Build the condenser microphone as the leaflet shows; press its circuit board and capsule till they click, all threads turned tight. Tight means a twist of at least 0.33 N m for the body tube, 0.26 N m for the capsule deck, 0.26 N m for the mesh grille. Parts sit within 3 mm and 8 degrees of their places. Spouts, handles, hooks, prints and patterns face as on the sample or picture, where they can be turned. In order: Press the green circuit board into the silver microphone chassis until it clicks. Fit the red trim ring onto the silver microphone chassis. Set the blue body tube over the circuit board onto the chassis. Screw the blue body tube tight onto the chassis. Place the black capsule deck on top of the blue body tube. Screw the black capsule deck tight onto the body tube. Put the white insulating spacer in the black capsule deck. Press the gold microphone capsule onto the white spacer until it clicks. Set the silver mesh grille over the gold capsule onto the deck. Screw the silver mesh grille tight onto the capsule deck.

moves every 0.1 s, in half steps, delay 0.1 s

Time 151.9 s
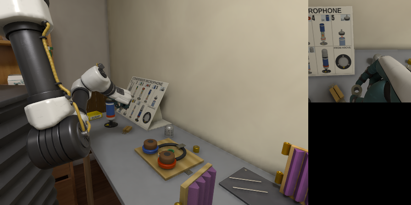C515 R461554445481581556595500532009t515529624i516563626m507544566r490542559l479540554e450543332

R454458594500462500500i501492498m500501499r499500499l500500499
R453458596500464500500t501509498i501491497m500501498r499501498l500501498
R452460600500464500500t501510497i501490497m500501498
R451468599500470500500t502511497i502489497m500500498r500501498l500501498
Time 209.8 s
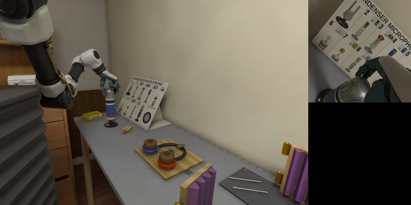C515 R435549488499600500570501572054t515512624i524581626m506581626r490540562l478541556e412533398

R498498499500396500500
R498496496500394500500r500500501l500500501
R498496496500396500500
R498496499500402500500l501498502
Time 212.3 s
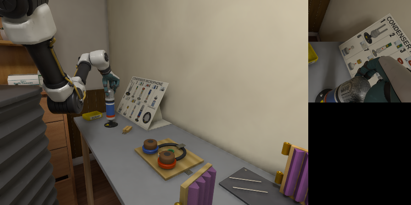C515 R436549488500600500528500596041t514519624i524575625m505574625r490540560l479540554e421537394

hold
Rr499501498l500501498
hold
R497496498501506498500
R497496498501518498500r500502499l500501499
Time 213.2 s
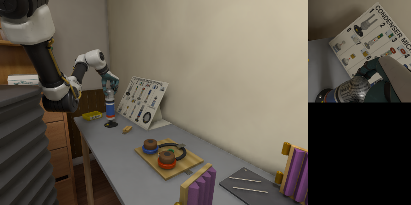C515 R436549488500600500550500587041t514519624i524575625m505574625r490542556l478542551e416535396

R497496501501552498500
R498496499501546498500
R498494499500536500500
R498494499500528500500
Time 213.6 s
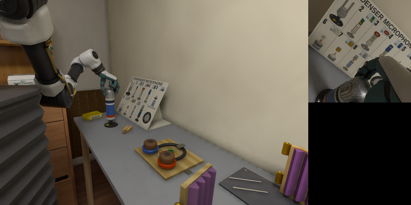C515 R436549488500600500578500562041t514518624i524574625m505574625r490542556l478542551e411532399

R498496499500518500500
hold
hold
hold
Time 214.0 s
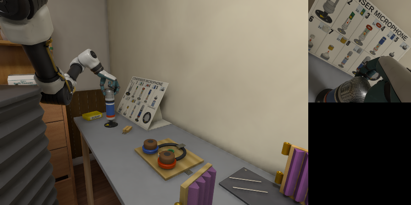C515 R435549488500600500586500551041t514518624i524574625m505574625r490542556l478542551e410530401

R498494499501512498500
R498494499501526498500
R498496499500542500500
R498496499500554500500
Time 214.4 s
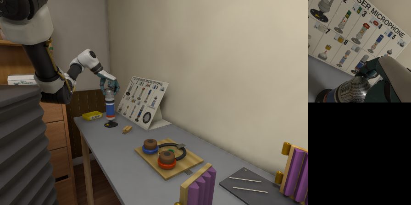C515 R435549488500600500589500546041t514518624i524574625m505574625r490542556l478542551e409529403

R498496499501558498500
R498494499501556498500t506537487r500501500
R498494499500548500500
R500494500500542500500
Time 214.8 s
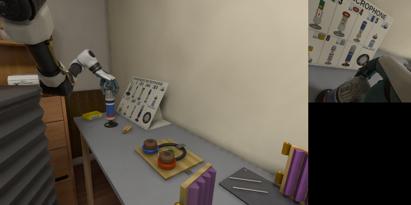C515 R435549488500600500599500512041t514518624i524574625m505574625r490542556l478542551e408523409

R500494500500532500500
R500494500500522500500
R499494497500512500500t509537488
R499494497501506498500
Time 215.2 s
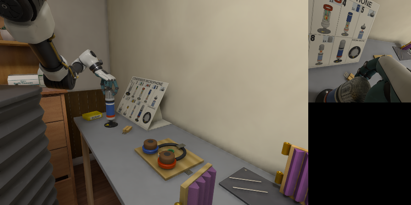C515 R435549488500600500599500485041t512518624i524574625m505574625r490543556l478542551e409518414

hold
hold
R500494500500498500500t507529492i497485497m501486496
R500494500500492500500t502510499i499495499m500495499
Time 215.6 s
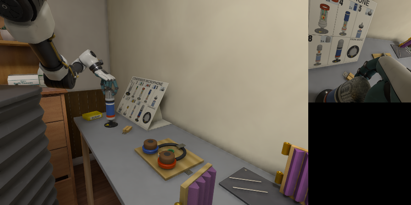C515 R435549488500600500598500482040t512518624i525574625m505574625r490543556l478542551e408518414

R500496500500476500500t500499500i500501500m500501500
R500496500500458500500t500497500i501503500m499503500
R498496499500436500500t500496500i501505500m500505500
R498498496500418500500t501494500i500507500m501508500r500498503l500499504
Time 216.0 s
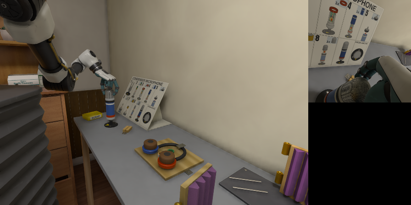C515 R435549489500600500600500493044t513516624i524575626m505575626r490543556l478542551e408521411

R499498494500404500500t502496500i499504500m501504500r500497504l500499503
R499496494500396500500t502499500r500498507l501498506
R499496497500394500500l500500503
R498498499500394500500t500502500r500499503l500500503
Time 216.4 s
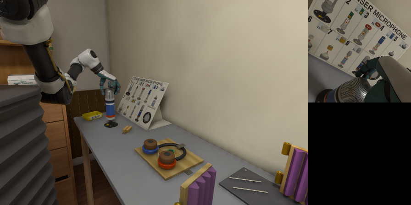C515 R435549489499600500582501557056t514511624i524581626m506581626r490540560l478540554e410531400

R498498499501394498500r500500502l500500502
R497498498500396500500t500501500r500500502
R497496498500394500500
R499496497500394500500r500500502l500500501
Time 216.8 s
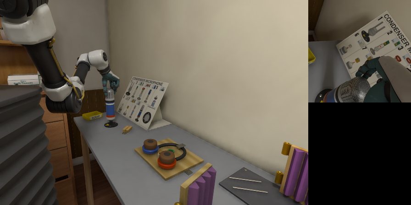C515 R436549489500600500531500595054t515512624i524581626m506581626r490540564l478540558e422537395

R499496497499404502500
R499496497499414502500
R497496498499432502500l501499501
R498498496499452502500
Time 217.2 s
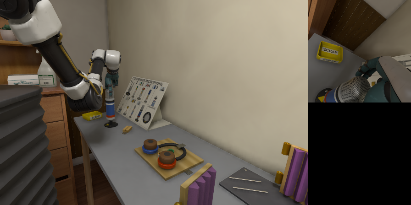C515 R436549489501600500462500593054t515512624i524581626m506581626r490540566l478540559e440534397

R497496498499474502500
R499496497
hold
hold
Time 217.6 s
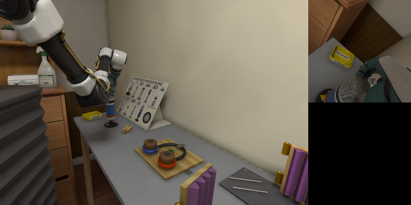C515 R435549489500600500436500577054t515512624i524581626m506581626r490540566l479539560e444531399

hold
R498498499500504500500t500505500i500495500m500495500
R498498499500510500500
R497498498500524500500t500505500i500495500m500495500
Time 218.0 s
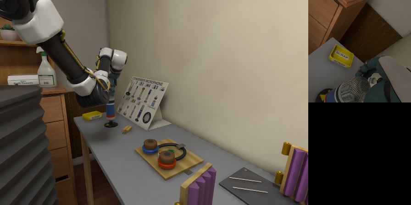C515 R436549489500600500437500578052t515513624i524580626m506580626r490540566l479539560e444531399

R498496496501540498500t500504500i500495500m500495500
R498496496501560498500t501500500i500499500m500499500
R497496498500574500500t502514498i499493499m500493498r500500498l500500499
R498496499500574500500t503527493i498486497m500487495r500500497l500500497
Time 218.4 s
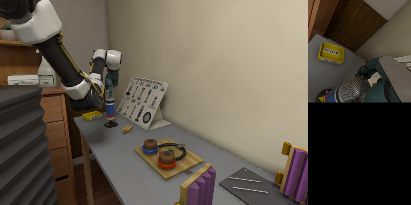C515 R435549489500600500466500594045t514516624i524576626m506576626r490540566l479539560e439534396

R498496499501564498500t504537489i498481496m500482494l501500497
R499496497501554498500t507536489i498483496r500500497
R498496499501548498500t509537488i497481495m499481494r500500497l501501497
R498496499499538497500t511537488r500500497
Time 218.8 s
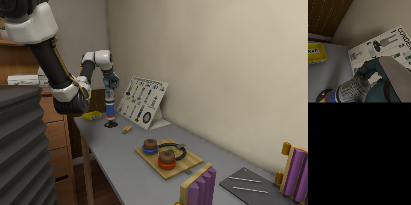C515 R435549488499600500509500600040t510519624i526574625m506575625r490540563l479539557e427537394

R498496499498528499500t512537488r500500497l500500498
Rr500500497l500500498
R499496497500506500500
Rt514537487r500501498l500501498
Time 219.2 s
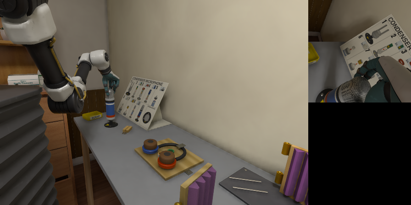C515 R435549489500600500524501597040t509519624i526574625m505574625r491540559l479540553e422537395

hold
hold
R498496499501512498500t515537487i495481495r499501499l500501499
R498496499501524498500
R498496499500538500500
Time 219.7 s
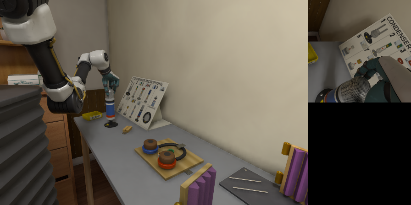C515 R436549488500600500526500597040t510519624i526574625m505574625r490541558l479541552e422537395

R499496497500546500500t514538487r500501499
R501496498500544500500
R502496497501540498500
R499496497500532500500t516538486r500501499
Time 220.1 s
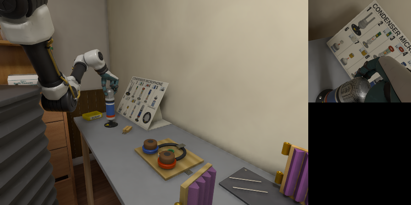C515 R436549489500600500552500585040t511519624i524574625m505574625r490542556l478541551e416536396

R496496499500524500500
hold
R496496499500508500500
Rt518538487i497480495
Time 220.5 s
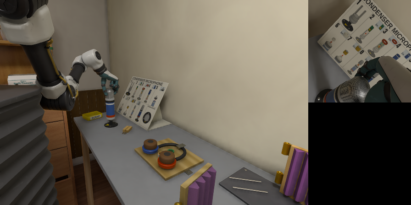C515 R436549488500600500562500578040t510519624i524574625m505573625r490543556l478541551e414534397

hold
Rt519538486m500484494
R496496499500510500500
R496496499500522500500
R496496499500532500500t520539486i495479495
